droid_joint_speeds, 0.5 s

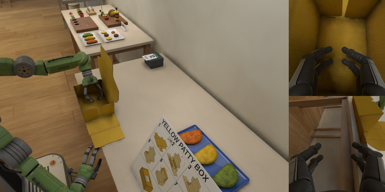R joints 52 11 11 31 118 -120 -88, 451 -277 719, 61 78 -10, 6 8 99, 79, tips 18 -48 147, 18 47 147, -18 48 147, -18 -48 147. L joints -3 -2 67 27 68 -108 40, 551 33 827, 2 -56 -83, -100 -4 0, 23, tips 18 20 146, 18 -19 147, -18 -18 145, -18 22 145. Torso joints 680. Base. Camera 428 -913 1618, 33 69 -65, 90 -44 0

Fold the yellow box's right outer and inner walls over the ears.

[-0.07, -0.14, 0.35, 0.15, 0.12, -0.43, 0.51, 0.37, 0.000, 0.000, 0.000, 0.000, 0.000, 0.000, 0.000, 0.000, 0.000, 0.000, 0.000, 0.000, 0.00, 0.00, 0.00, 0.00, 0.00, 0.00, 0.00, 0.81, 0.000, 0.000, 0.000, 0.000, 0.000, 0.000, 0.000, -0.002, 0.001, 0.000, -0.004, 0.002, 0.000, 0.000, 0.000, 0.000]
